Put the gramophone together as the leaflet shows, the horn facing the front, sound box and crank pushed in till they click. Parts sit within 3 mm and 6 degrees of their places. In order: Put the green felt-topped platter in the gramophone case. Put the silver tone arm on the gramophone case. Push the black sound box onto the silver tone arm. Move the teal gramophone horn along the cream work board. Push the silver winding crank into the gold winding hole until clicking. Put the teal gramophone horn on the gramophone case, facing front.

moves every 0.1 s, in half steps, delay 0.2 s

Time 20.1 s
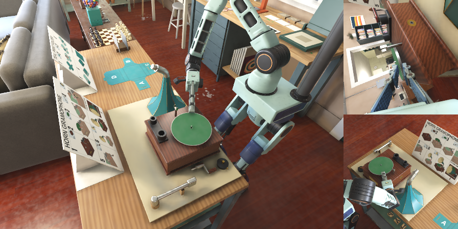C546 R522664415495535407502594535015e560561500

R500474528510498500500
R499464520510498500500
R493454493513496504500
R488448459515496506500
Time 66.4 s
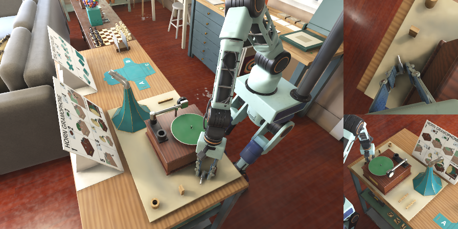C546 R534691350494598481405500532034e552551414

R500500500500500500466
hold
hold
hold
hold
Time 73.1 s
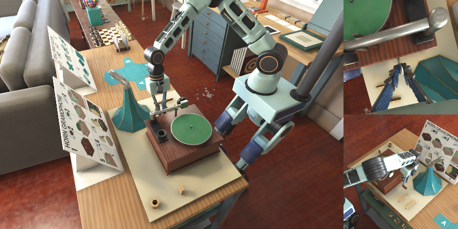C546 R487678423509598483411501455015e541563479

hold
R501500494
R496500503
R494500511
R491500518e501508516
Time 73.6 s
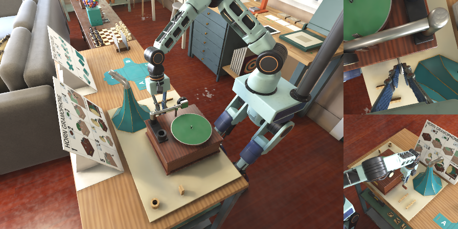C546 R487678423510598483411501455015e541563479

R494500513
hold
R500498500
hold
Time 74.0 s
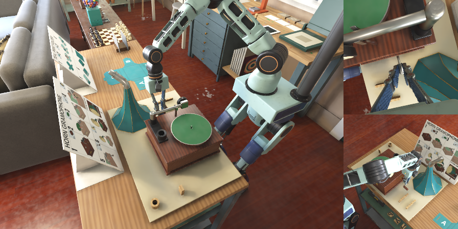C546 R486678426510598481411501455015e541565482

hold
R503500493
R506500487
R508500485
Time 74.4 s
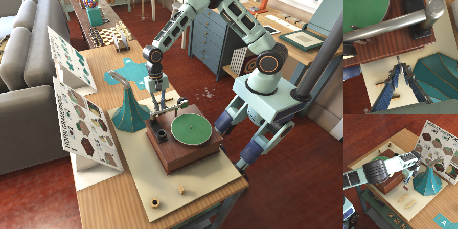C546 R486678426510598482411501455015e541564482

R506498487
R508498487
R509500482
R509500482
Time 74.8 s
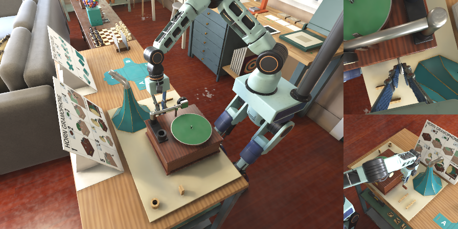C546 R487678423510598482411501455015e541564480

hold
hold
R503500493
R498500502
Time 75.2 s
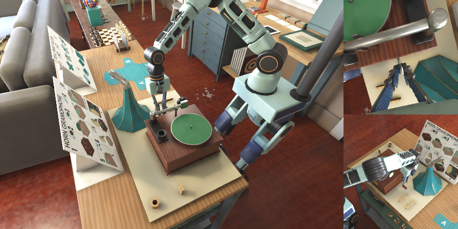C546 R487678423509598483411501455015e541563479

R495500509
R492500515
R494500513
hold
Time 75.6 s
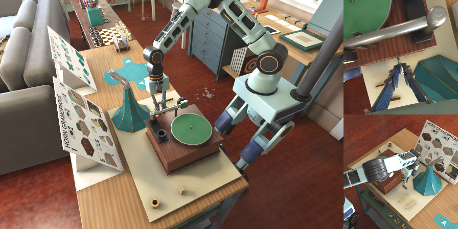C546 R487678424510598482411501455015e541564480

hold
hold
R500502498
R501502494
R505502491
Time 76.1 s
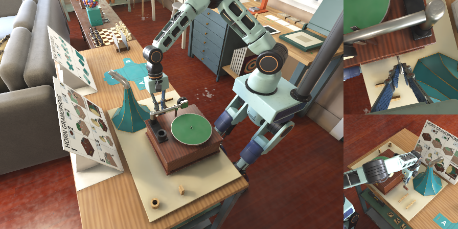C546 R486678425510598482411501455015e541564481

R506500489
R506500487
R506500487
R505500491
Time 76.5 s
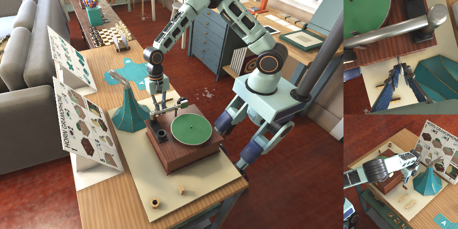C546 R487679423510598482411501455015e541564480

hold
hold
hold
R505498493
R508498487
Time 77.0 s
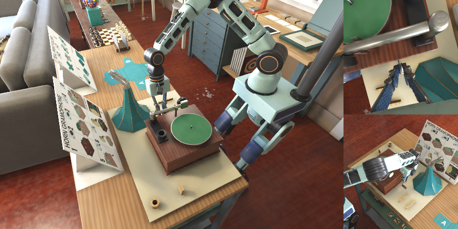C546 R488679422510598482411501455015e541564479

R509498482
R510498484
R506500489
R503500495
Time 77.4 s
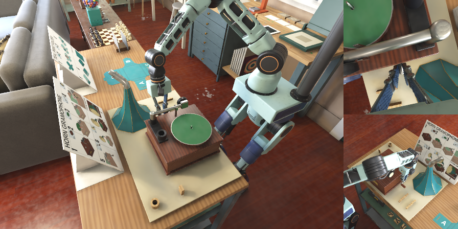C546 R489679419510598482411501455015e541563478

hold
hold
R502500498500500500516
hold
hold
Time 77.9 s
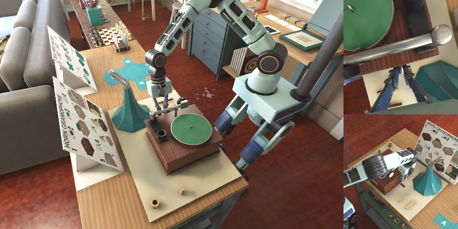C546 R489679418510598482411501455015e541562477

hold
hold
hold
R500494500
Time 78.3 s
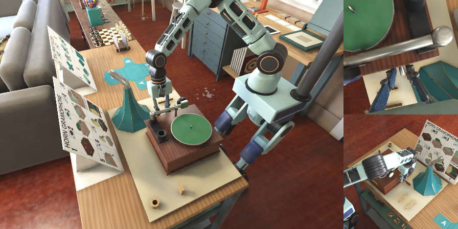C546 R490679418510598482411501455031e541562477

R498480502
R495472505502500498500
R486474512504500497500
R476484516515498492500
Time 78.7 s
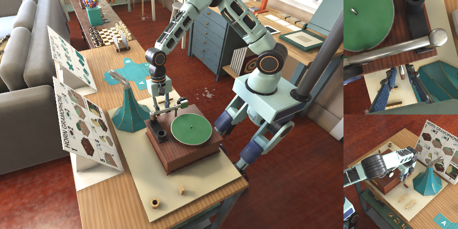C546 R489676418510598482411501455031e541561477

R475494518530496485500
R472504515538496482500
R472516517538496482500
R482528515530496485500
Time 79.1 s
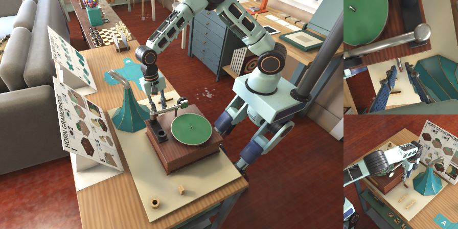C546 R485673422518598497412515454031e537563471

R496538511515498494500e474536476
R507542509e488522500
R511544508e493516505
R511538504e494512503
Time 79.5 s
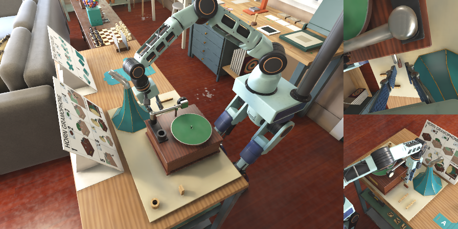C546 R482679425527595514415530457031e528572460

R509528503e494508503
R505518503
hold
hold
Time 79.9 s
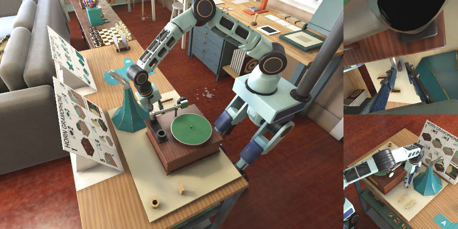C546 R484687426526595514415530457031e527575461

hold
R500500500500500500487
R500500500
hold
hold
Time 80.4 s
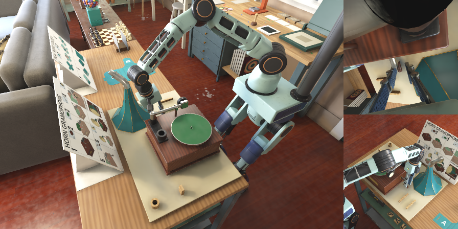C546 R484687426526596514415530457029e527575461

R500500498
R501502494
R502506489
R504506487
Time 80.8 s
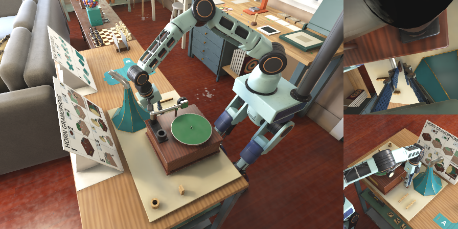C546 R484687426526596514415530457018e527575461

R506508485500500500500
R507508483
R511508478
R514508473
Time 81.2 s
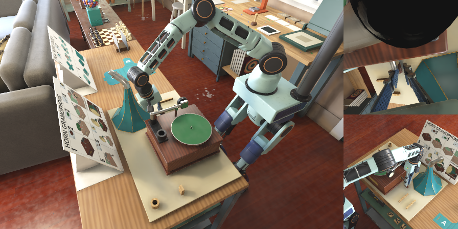C546 R484687425526595515415530457018e526575459

R515508469
R514508473
R514508472
R514508472500500500500
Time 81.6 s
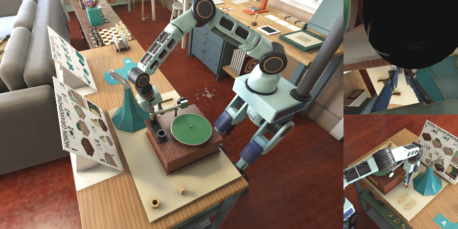C546 R485687423526595515415530457018e526575459

R512510476
R509510482
R505510491
R501510496
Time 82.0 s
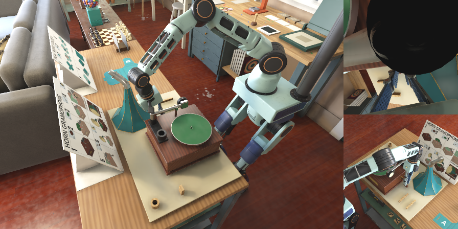C546 R485687423526595515415530457018e527575458

R500510500
R498510502
hold
hold
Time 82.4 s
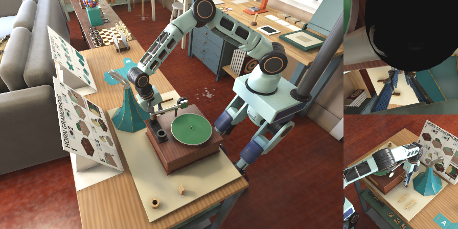C546 R485687423527595514415530456018e526575459

R500510502500500502482
hold
hold
hold
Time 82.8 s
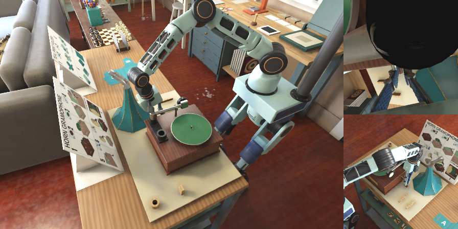C546 R485687423527595514415530456013e526575459

hold
R496510499
R494510501
hold
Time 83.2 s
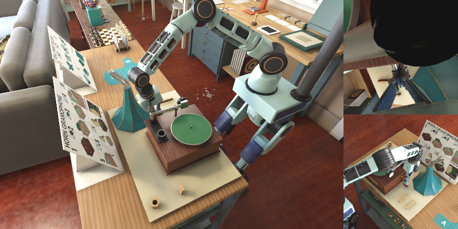C546 R485687423527595514415530456000e527575459

R492510503
R491510506
hold
hold
R503500504500502502527
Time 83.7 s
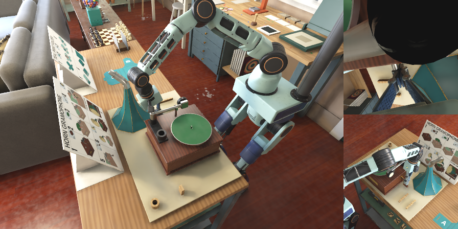C546 R485687423527595514415530456000e526576459

R509492505
R513490506
R511496504
R505504503
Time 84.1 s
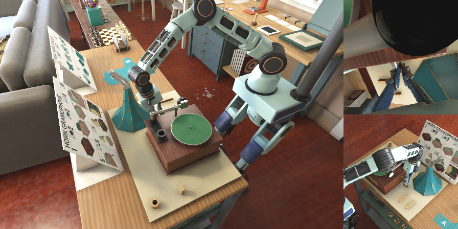C546 R486686424526596514415529457015e527574460

R500510502
R500512500
R500510498
R500506500
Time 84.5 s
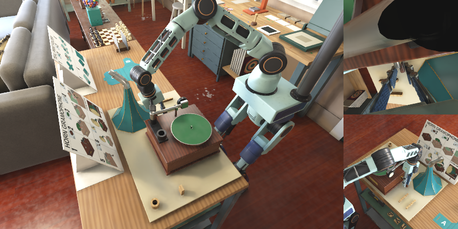C546 R487687425526596514415529457027e528573460

hold
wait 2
R500500500500500500473
hold
hold
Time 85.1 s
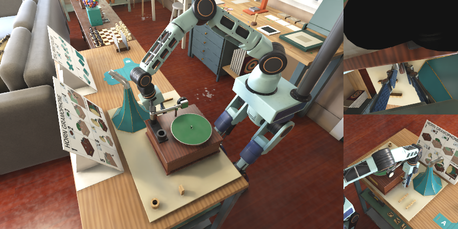C546 R487688425526596514415529457027e527574460

hold
hold
hold
R500500500
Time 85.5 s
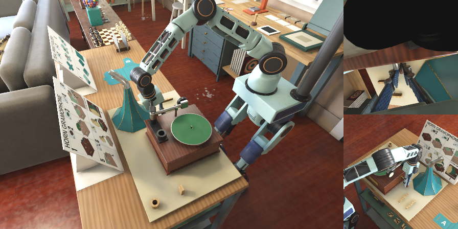C546 R486688425526596514415529457015e527574460

R498500498
R493502497
R491502495
R489500496500500500500
hold
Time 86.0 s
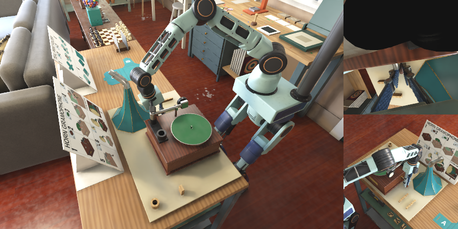C546 R486688425526595514415530457015e527574460

hold
R494500499
R496500503
R497500505500500502500
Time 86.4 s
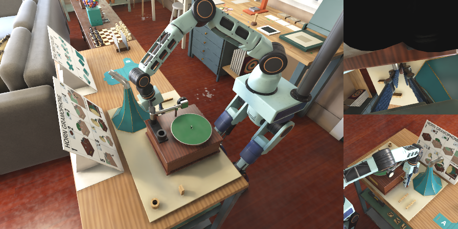C546 R486689425527595514415531457015e527575459

hold
R495500507
hold
hold
R495500507500500502513
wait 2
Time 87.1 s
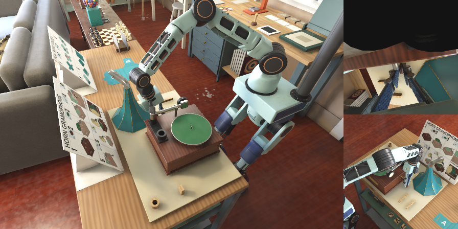C546 R486689425527595514415531457015e527575459

R500500500
hold
hold
R498492498
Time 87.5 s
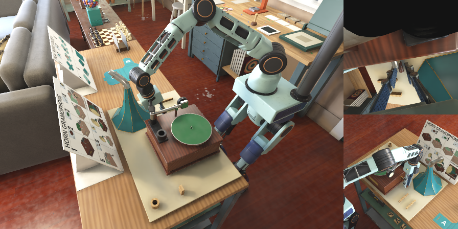C546 R486688426527595515415530457028e527575460

R491478497e503498504
R485462496
R481450497
R481442495498504502500
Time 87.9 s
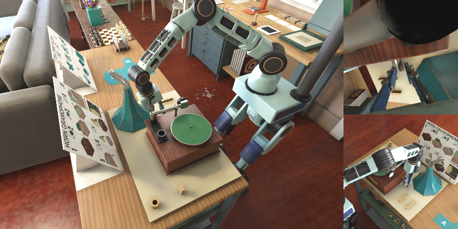C546 R485685425526595515415530457028e527574460

R481442495493512509500
R484444499486524516500
R486446504479538524500
R487448508474548528500
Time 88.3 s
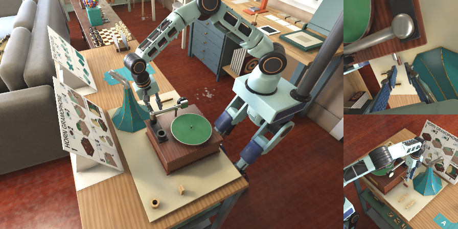C546 R480673424522597510411524462028e530569461

R487452510468554529500
R486458512462558526500e580450570
R486462514459556523500e574468573
R484466515454554517500e570480572
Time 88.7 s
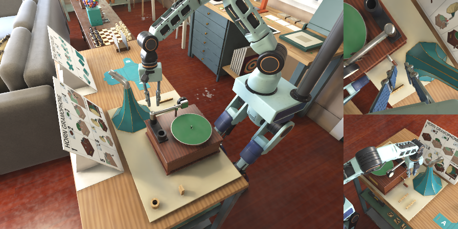C546 R478662426500599485400499495028e545555472

R484468517450554516500e565494577
R482470517449552512500e558514588
R483470519445550509500e554536601
R483472519442546505500
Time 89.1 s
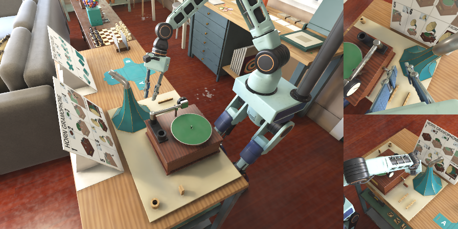C546 R474655429475587458408492538028e560550487

R483474521440542503500
R483474523436538502500
R482474525433534500500
R479474524433530498500
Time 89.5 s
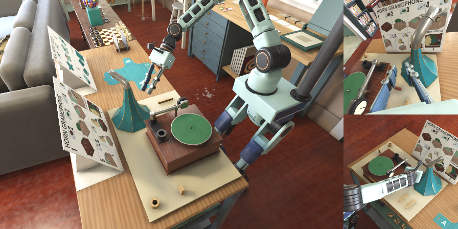C546 R471648434454563438426512567028e572561508

R478476526431526497500
R478478528429522497500
R476480530429516497500
R472482531430510495500
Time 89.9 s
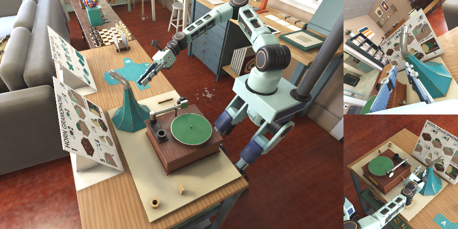C546 R466642440439528426442548566028e582593530

R470486531437506496500
R467494523449504498500
R465500512465502499500
R469504499480500499500
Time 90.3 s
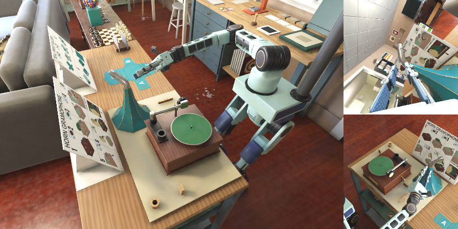C546 R460638447433494426449576540028e588630533

R478504491
R488500490
hold
R498500498
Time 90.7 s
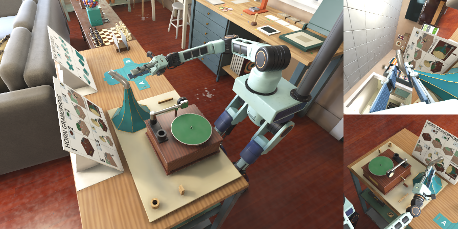C546 R454639447433484427449581529028e583642529

hold
hold
hold
R492498489500500500530
R480494479
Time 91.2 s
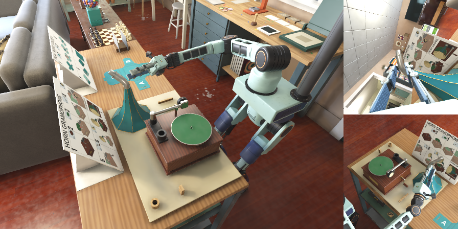C546 R454639446433484427449581530028e582642529

R471494470
R466492467
R466492465
R470492466
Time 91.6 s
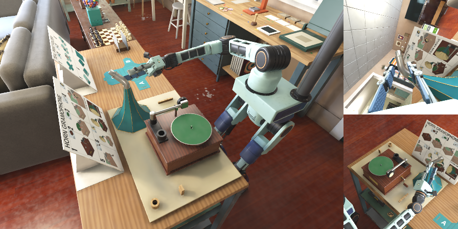C546 R450638442433484427449581529051e578643527

R480494475
R485496484
hold
R498500498
